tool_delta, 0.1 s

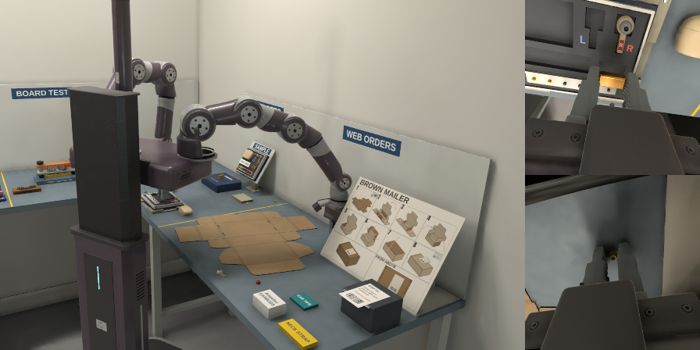R 297 727 1607, 0 100 -1, 52 0 -85, 17. L -385 683 1876, 0 100 0, 53 0 -85, 31. Base. Camera 742, 1 29 96, 100 -4 0

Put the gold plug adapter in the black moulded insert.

R500500500500500500500 L500498501500501500493 B500500500
